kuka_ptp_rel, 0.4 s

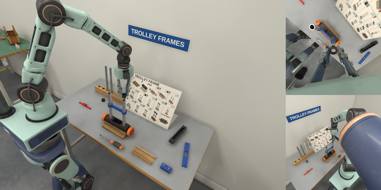R joints 45 19 17 111 -7 51 -84, 409 -222 346, 0 0 -100, 86 -50 0, 28. Torso joints 436. Base. Camera -261 -759 974, 69 41 -60, 55 -83 6

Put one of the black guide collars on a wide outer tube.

PTP_REL {A1 -1.03, A2 3.48, A3 -0.82, A4 1.60, A5 -1.53, A6 -4.94, A7 1.45}
GRIP(16.8)
